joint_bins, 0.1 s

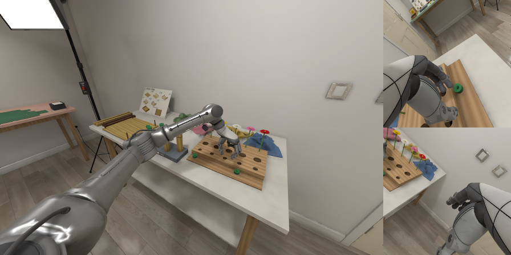R joints 13 106 31 111 -76 91 -148, 413 -382 371, 0 0 -100, 100 0 0, 104, tips 9 -10 133, 25 112 135, 7 113 135, -11 113 131. L joints 71 36 -45 83 98 -81 -38, 689 47 107, 0 1 -100, 7 100 1, 38, tips 14 -24 134, 26 -78 135, 7 -78 135, -11 -44 71. Torso joints 614. Base. Head 21 27. Camera 141 31 523, 83 32 -45, 36 -93 0

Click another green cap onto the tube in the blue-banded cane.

128 128 128 128 128 128 128 255 128 128 128 128 128 128 128 128 128 128 128 128 128 120 126 121 128 127 117 95 128 128 128 128 128 128 128 128 128 128 128 128 128 128 128 128 128 128
